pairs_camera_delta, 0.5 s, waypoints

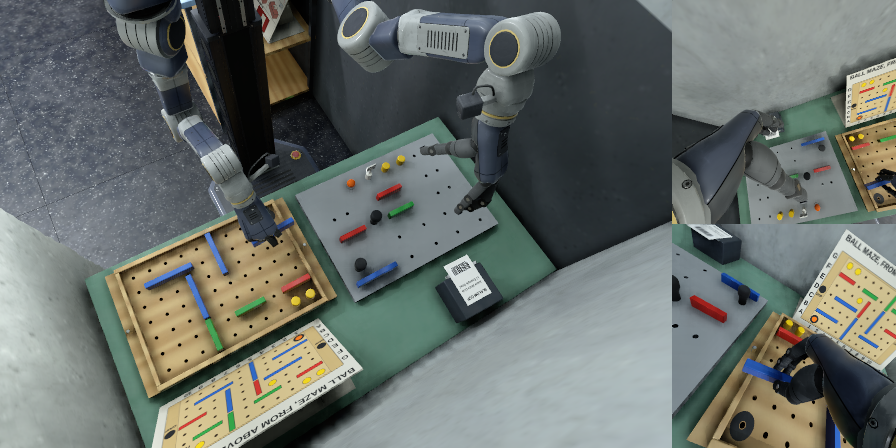R -163 20 1003, 7 30 95, 48 82 -29, 9, tips 15 34 125, 25 56 126, 7 58 125, -10 43 55, -22 42 51. L 186 -77 667, -48 23 85, -55 -83 -8, 96, tips 15 12 123, 21 -106 124, 4 -106 125, -13 -107 122, -28 -104 102. Base. Camera 1035, 8 -38 -92

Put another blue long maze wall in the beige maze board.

R: position x=-40 y=-8 z=+13 rotation rx=+0.2 ry=-0.5 rz=+0.0 grip=-9 thumb thumb_x=+4 thumb_y=+21 thumb_z=-7 index index_x=-3 index_y=-12 index_z=-5 middle middle_x=-1 middle_y=-8 middle_z=-5 ring ring_x=+0 ring_y=+0 ring_z=+0 little little_x=+0 little_y=+0 little_z=+0 | L: position x=+1 y=+0 z=+0 rotation rx=+0.0 ry=+0.0 rz=+0.0 | base forward=+0 left=+0 turn_left=+0.0
